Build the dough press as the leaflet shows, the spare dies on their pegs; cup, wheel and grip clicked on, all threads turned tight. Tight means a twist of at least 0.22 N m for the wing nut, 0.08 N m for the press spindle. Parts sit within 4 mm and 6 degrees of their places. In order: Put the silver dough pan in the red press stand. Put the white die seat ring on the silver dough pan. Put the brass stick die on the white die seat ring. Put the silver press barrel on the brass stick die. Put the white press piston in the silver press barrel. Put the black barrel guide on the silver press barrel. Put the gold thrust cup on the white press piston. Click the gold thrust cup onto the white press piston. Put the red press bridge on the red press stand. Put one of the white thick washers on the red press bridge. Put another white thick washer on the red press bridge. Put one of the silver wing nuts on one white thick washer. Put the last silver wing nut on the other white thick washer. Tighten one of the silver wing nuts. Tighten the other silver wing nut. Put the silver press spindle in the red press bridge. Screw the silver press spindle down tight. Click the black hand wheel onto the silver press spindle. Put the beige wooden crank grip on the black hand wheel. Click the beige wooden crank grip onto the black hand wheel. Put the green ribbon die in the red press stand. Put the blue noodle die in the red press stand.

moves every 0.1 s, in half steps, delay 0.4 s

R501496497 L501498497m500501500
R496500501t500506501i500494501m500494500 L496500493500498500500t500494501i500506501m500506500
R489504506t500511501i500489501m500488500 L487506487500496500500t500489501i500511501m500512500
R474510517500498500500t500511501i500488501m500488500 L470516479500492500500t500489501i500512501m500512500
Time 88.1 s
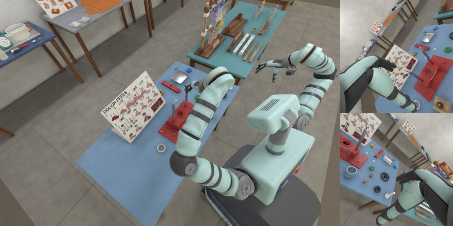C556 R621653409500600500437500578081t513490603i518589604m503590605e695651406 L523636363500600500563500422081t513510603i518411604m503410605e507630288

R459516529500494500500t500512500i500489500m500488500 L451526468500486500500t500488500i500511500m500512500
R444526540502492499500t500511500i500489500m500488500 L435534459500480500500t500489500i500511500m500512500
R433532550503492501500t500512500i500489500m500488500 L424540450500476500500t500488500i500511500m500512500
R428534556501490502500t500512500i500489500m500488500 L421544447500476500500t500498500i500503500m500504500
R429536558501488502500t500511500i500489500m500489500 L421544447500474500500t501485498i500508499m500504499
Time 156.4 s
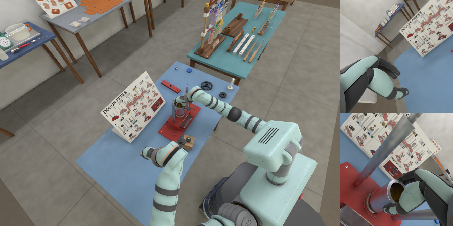C556 R508711403500600499418500557049t511509604i518570605m503570605e590706383 L477658301500600500591500458033t512483604i517438605m504438605e492647225

Rt500499500i500501500m500501500
Rt499499500i500502500m500502500
Rt499500500i500502500m500502500
Rt499499500i500503500m500503500
Rt501492499i500508500m500508500
Rt501488499i500512500m500512500
Rt501492500i499508500m500509500
Rt501498500i499502499m500503499
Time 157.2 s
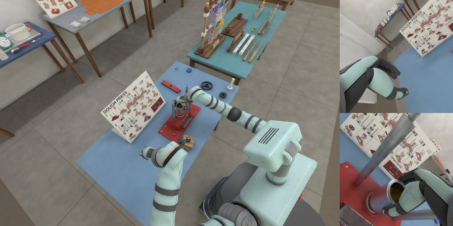C556 R508711403500600499418501558055t511505604i518573605m503573606e590706383 L477658301500600500591500458033t512483604i517438605m504438605e492647225

Ri499497500m500498500
hold
R504490499t500501500i500499500
R504480499
R504466499
R504454499
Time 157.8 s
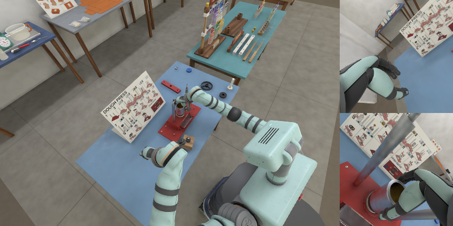C556 R508711403500600499418501557072t512497604i517582605m503582605e590706383 L477658301500600500591500458033t512483604i517438605m504438605e492647225

R509456495
R520466489
R539472485500502500500
R563472479
R584474486500504500500
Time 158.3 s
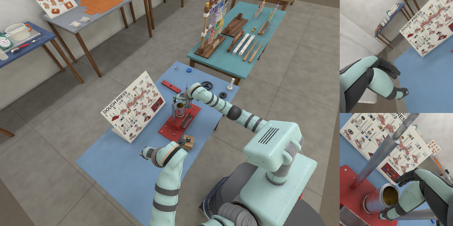C556 R508704403500600499418501558071t512498604i517581605m503581606e588702383 L477658301500600500591500458033t512483604i517438605m504438605e492647225

R600480502e563512542
R604488520499504498500e593490563
R603494535497506499500e603484560
R598500547497506499500
R591504556499504498500
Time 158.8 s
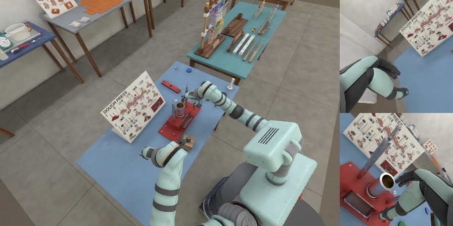C556 R523697399499600500419500559071t512498604i517581605m503581606e593704386 L477658301500600500591500458033t512483604i517438605m504438605e492647225

R587508563499504498500e570522514
R582510567499506498500e559526507
R579512570499506498500e554526503
R577514571500506500500e546526499
R575514572500506500500e539526495
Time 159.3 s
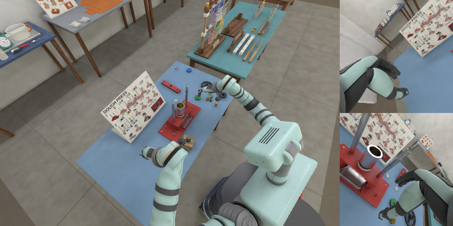C556 R549697411500600500422500563071t512498604i517581605m503581606e619704399 L477657301500600500591500458033t512483604i517438605m504438605e492647225

R572516575e530524494
R570516576502504499500e523520494
R570518576502506499500e517518494
R570518576501508497500e513512496
R569518574501508497500e512506498
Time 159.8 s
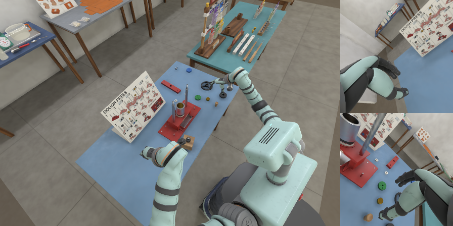C556 R571702431499600499425500566071t512498604i517581605m503581606e635711400 L477657302500600500591500458033t512483604i517438605m504438605e492647225

R569518574502506499500e510502499
R569520574502506499500e509496501
R569520574502506499500e510490503
R571518571502508499500e510484505
R564516563504508499500
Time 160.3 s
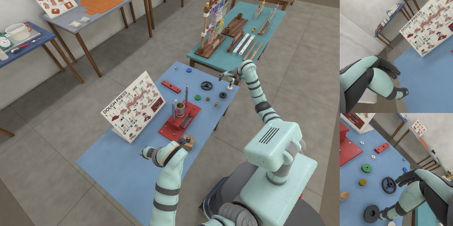C556 R590707453499600499429500570071t512498604i517581605m503581606e641714399 L477657302500600500591500458033t512483604i517438605m504438605e492647225

R553514550504506499500
R538508531502506499500
R523504518
R509500508501504497500
hold
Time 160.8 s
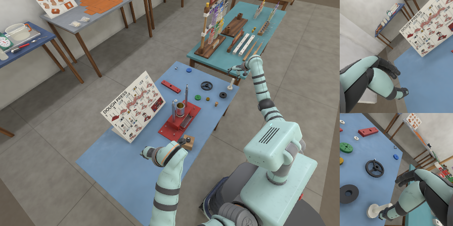C556 R609713472499600499433500574071t512498604i517581605m503581606e645711400 L477657302500600500591500458033t512483604i517438605m504438605e492647225

hold
hold
hold
hold
R499496496
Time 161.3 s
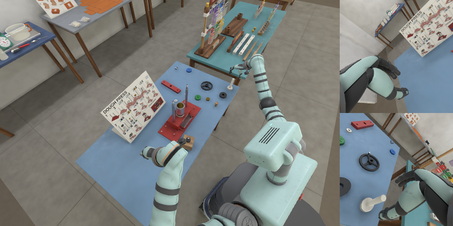C556 R613715476500600500436500577071t512498604i517581605m503581606e647709400 L477657302500600500591500458033t512483604i517438605m504438605e492647225

R498496494
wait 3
R501504497t500507500i500494500m500495499
R501512497t500513500i500488500m500490499
R499520496t500514500i500488500m500488500
R499522496t500513500i500488500m500488500
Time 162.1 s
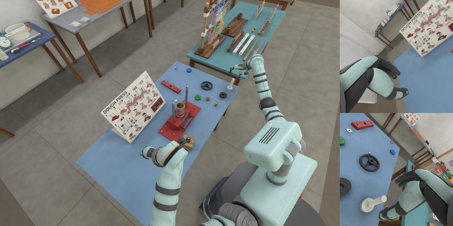C556 R613715476500600500436500577071t512498604i517581605m503581606e647709400 L477657302500600500591500458033t512483604i517438605m504438605e492647225

R501516497t500510500i500490500m500488500
R501510497t501510499i500493499m500497499
R501504497t500499500i500499500m500499500
Rt500499500i500499500m500499500
Rt501515497i500489498m500493499
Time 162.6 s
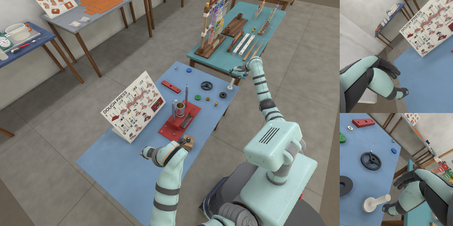C556 R613720476500600500436500577044t513511604i517568605m503569605e647712399 L477657302500600500591500458033t512483604i517438605m504438605e492647225

Rt500501500i500498500m500499500
Rt500501500i500499500m500499500
R501504496t499497501i500502501m500499501
R501514496t500501501i500497501m500496501
R501516497t500503500m500496500
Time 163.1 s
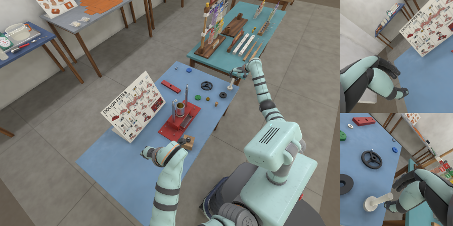C556 R613722476500600500436500577030t513519604i517560605m503562605e648713399 L477657302500600500591500458033t512483604i517438605m504438605e492647225

R501512497t500504500i500495500m500495500
R501508497t500504500i500494500m500495500
R501506497i500494500m500495500
R501502497t500503500i500494500m500495500
R501500497t500503500i500493500m500495500
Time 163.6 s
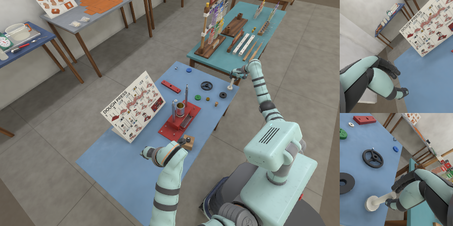C556 R613725476500600500436500577023t513522604i517556606m503558605e648715398 L477657302500600500591500458033t512483604i517438605m504438605e492647225

Rt500499500i500499499m500495500
Rm500495500
Rm500494500
Rt500505499i500495499m500500499
Rt500510498i500492499m500500499
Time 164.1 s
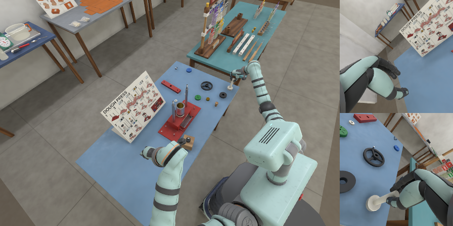C556 R613727476500600500436500577012t513526604i518549606m503551605e648716398 L477657302500600500591500458033t512483604i517438605m504438605e492647225

Rt501513497i500491498m501499498
Rt501510498i500493498
hold
Rm500497499
hold
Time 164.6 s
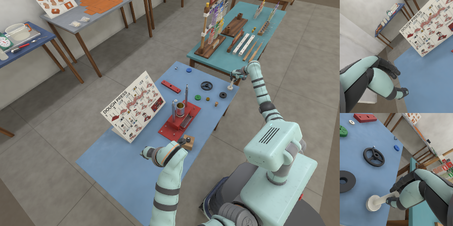C556 R613727476500600500436500577010t513525604i518547605m503548605e649716398 L477657302500600500591500458033t512483604i517438605m504438605e492647225

R499494498
R499486498
R501472497
R501454496
R501444496
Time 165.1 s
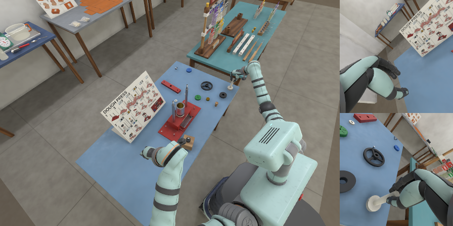C556 R613727476500600500436500577009t513526605i519547606m504549605e649716398 L477657302500600500591500458033t512483604i517438605m504438605e492647225

R498454494501498502500
R495470491t502510497i498492497
R481476481500498500500t502511496i498491496m500496498
R466472469500496500500t502512496i499490496
R452464453500496500500e475508500
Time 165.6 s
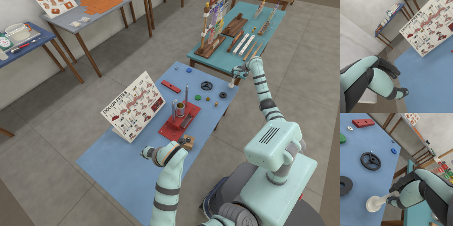C556 R613717476500600500436500576009t513526605i519547606m503549605e648711400 L477657302500600500591500458033t512483604i517438605m504438605e492647225

R439456438500496500500e470506500
R432450430500494500500e471498501
R431448428498494501500e470490504
R431450428498494501500e470486504
R431450426e470480506
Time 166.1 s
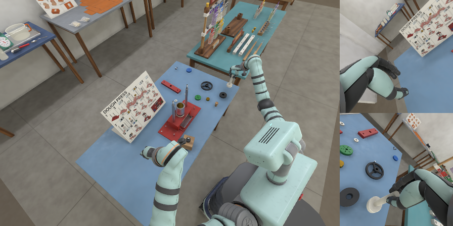C556 R603710468500600500433500575008t513526604i519546605m503548605e645711400 L477657302500600500591500458033t512483604i517438605m504438605e492647225

R431450426498496501500e468474506
R429450427498494501500e467468507
R429450427499494503500
R429452429499494503500e475450506
R428454430498494501500
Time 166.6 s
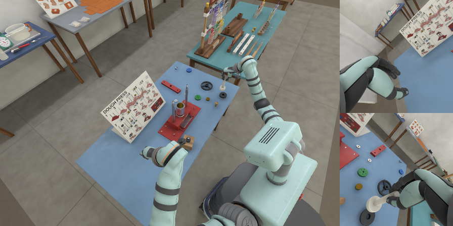C556 R584697449500600501430500572008t513526604i519545605m503548605e638708401 L477657302500600500591500458033t512483604i517438605m504438605e492647225

R426456430
R421458430499494503500
R420460432499494503500e428466488
R417464435499494503500e420470481
R414468438501494502500e417472473
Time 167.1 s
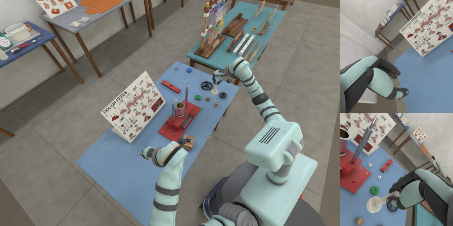C556 R563685429501600500427500568008t513527604i519545605m503548605e631696403 L477657302500600500591500458033t512483604i517438605m504438605e492647225

R411472444501494502500e414476466
R409480449500494500500e412482458
R405488456500494500500t503512496
R404496465501492502500
R412504477501492504500
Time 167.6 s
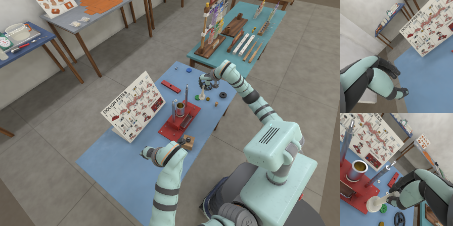C556 R539676412500600500423500564008t513527604i519545605m503548605e612685399 L477657302500600500591500458033t512483604i517438605m504438605e492647225

R426510487501494504500
R453512497501496502500
R475510502501496502500
R491512503
R501512502t502508498i498493497m500498499
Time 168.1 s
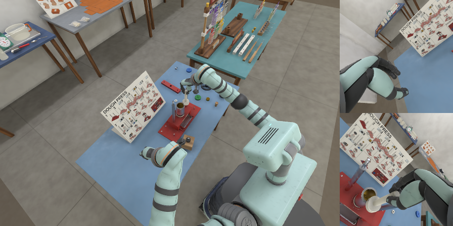C556 R513675403501600500419501559007t514527604i519545605m503548605e590678386 L476658301500600500591500458033t512483604i517438605m504438605e492647225

R504508501
hold
R506500498t501508498
hold
hold
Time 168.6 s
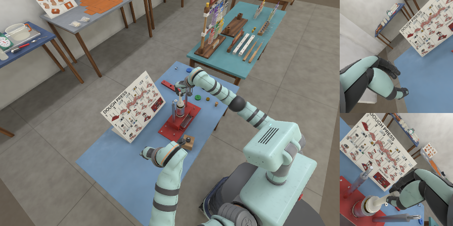C556 R507679403500600500418500557008t514526604i518546605m503548605e585678382 L477658301500600500591500458033t512483604i517438605m504438605e492647225

hold
hold
hold
R506496500
R509496501
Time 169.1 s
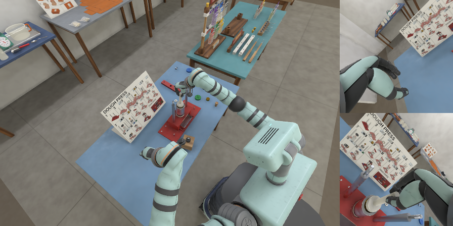C556 R507679403500600500418500557008t514526604i517546605m503548605e586679383 L477658301500600500591500458033t512483604i517438605m504438605e492647225

Rt500509498i500493498m501499500
hold
hold
R501500497498500501500
R499504498496500499500
R502504499
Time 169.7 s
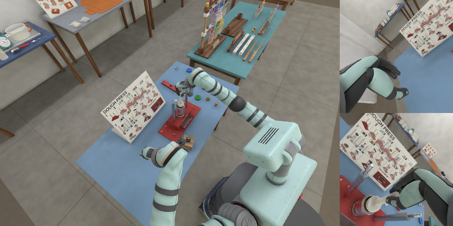C556 R508679403500600500418500557009t514526604i517546605m503548605e586679383 L477658301500600500591500458033t512483604i517438605m504438605e492647225

R504504499
R504504499
R504504499
R504504499
R504504499
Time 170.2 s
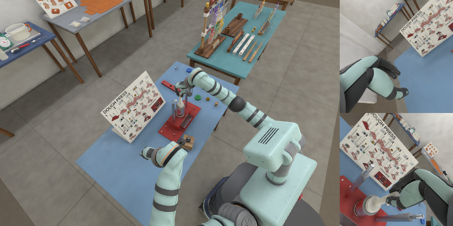C556 R507680403500600498418501557009t514526605i518546606m504549606e586679383 L477658301500600500591500458033t512483604i517438605m504438605e492647225

hold
hold
hold
R506502498
R504510499
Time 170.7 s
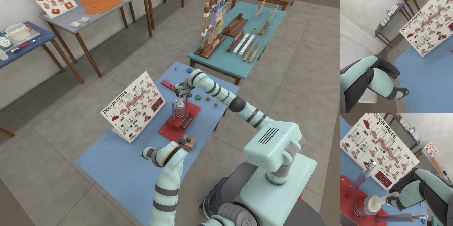C556 R507682403500600498418501557009t513526605i518546606m504549606e586681383 L477658301500600500591500458033t512483604i517438605m504438605e492647225

R504520499
R504530499
R504540501
R504546501
R504544499
R506536498
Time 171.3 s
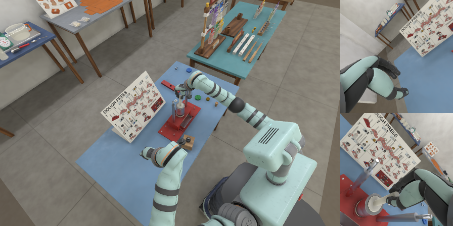C556 R507685403500600498418501557009t513526605i518545606m504549606e587683384 L477658301500600500591500458033t512483604i517438605m504438605e492647225

R504522499
R504512499
R504506499
R504504499
hold
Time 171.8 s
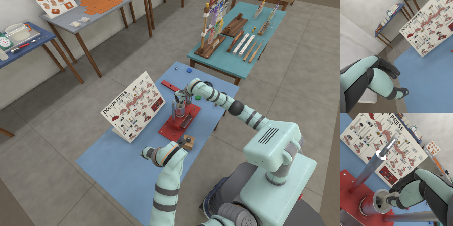C556 R507698403500600498418501557009t513526605i518545606m504549606e589693385 L477658301500600500591500458033t512483604i517438605m504438605e492647225

hold
Rt500511497i499492497m500498499
Rt500512496i499491496m500497499
Rt500509497i499493497m500498499
Rt501503499i500498499m500499500
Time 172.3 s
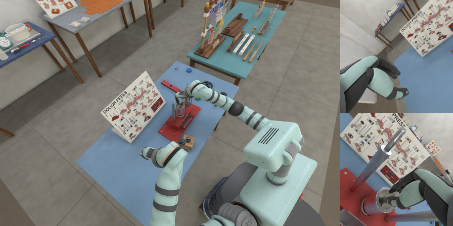C556 R507700403500600498418501557008t513526605i518545606m504549606e590694385 L477657301500600500591500458033t512483604i517438605m504438605e492647225

Rt501499500i500501500m500501500
R504498501t501499500i500502500m500502500
Rt500498500i500502500m500502500
Rt500498500i500503500m500503500
Rt500495500i500507500m500506500
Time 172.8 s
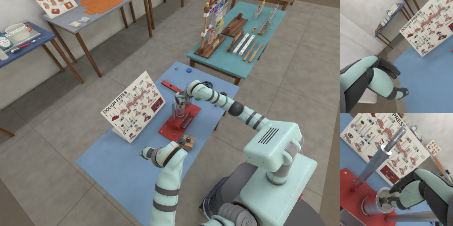C556 R507700403500600498418501557009t512526604i517545605m504549605e589694385 L477658301500600500591500458033t512483604i517438605m504438605e492647225

Rt500490500i500515500m500511500
Rt500486500i500518500m500515500
Rt500483500i500520500m500517500
Rt500482500i500519500m500518500
Rt500483500i500517500m500517500
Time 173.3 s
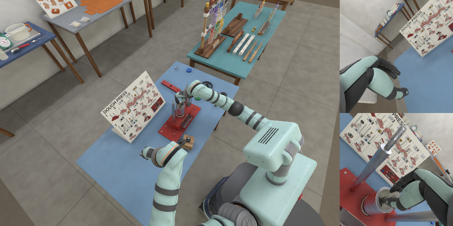C556 R507701403500600498418501557016t513522605i517549605m504553606e590695385 L477658301500600500591500458033t512483604i517438605m504438605e492647225

Rt500490500
Rt500497499
hold
hold
R504494499
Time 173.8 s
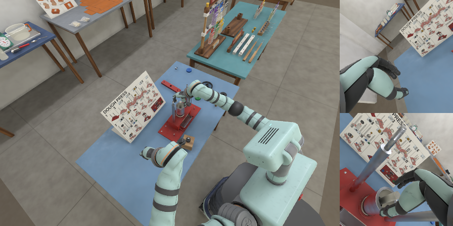C556 R507700403500600498418501557066t513499605i518578606m504577606e590695385 L477658301500600500591500458033t512483604i517438605m504438605e492647225

R504484499
R504472499
R504464499
R508460497
R525460492
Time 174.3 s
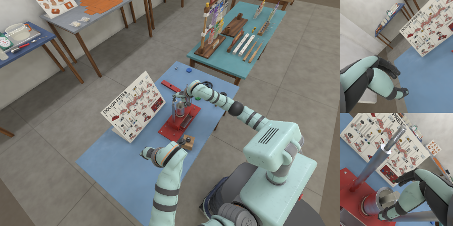C556 R507700403500600498418501557074t513496604i518583606m504583606e590694385 L477658301500600500591500458033t512483604i517438605m504438605e492647225

R545466485
R570472483
R593474488
R606486502
R610500518
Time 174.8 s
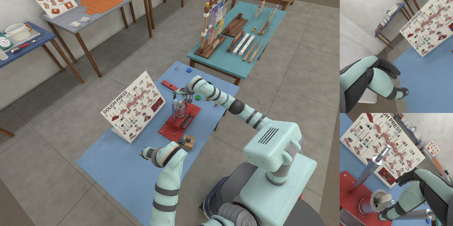C556 R509691402500600498418501557074t513496604i518583606m504583606e589689386 L477658301500600500591500458033t512483604i517438605m504438605e492647225

R605516534499500498500e586530536
R596528548e580542526
R589538556499500498500e575550515
R583544563e568554507
R577548565e559556499
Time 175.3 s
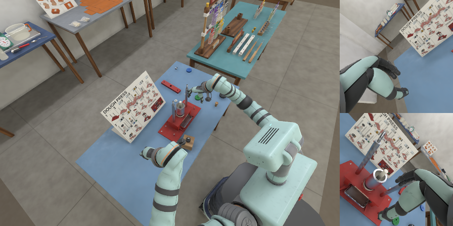C556 R533687401499600499418500557074t513496604i518583606m504583606e607693397 L477657301500600500591500458033t512483604i517438605m504438605e492647225

R571552567e550558492
R567554568e542556486
R565556569e536556481
R563558567e530552482
R563560567e525546481
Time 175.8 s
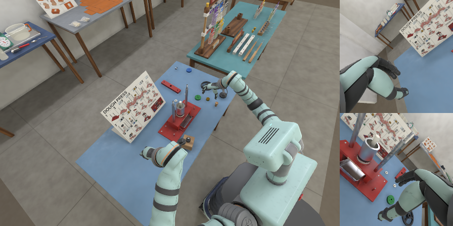C556 R557699417499600499418500557074t513496604i518583606m504583606e628707400 L477658302500600500591500458033t512483604i517438605m504438605e492647225

R563560567e523540480
R562560565e521534480
R563560561504500499500e520530483
R562560557e518524485
R557552548e515516489
